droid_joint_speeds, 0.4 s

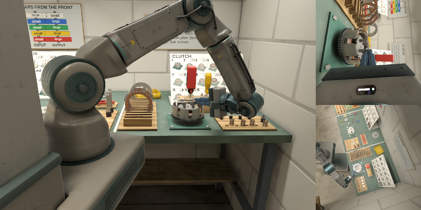R joints 37 59 -18 94 81 100 -65, 530 -231 893, 55 82 -17, 10 14 98, 1. Torso joints 499. Base. Camera -351 -319 1155, 91 27 -31, 29 -96 1

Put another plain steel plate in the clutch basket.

[0.02, 0.09, 0.04, -0.03, 0.00, -0.04, -0.05, 1.00, 0.003, 0.000, 0.000, 0.000]
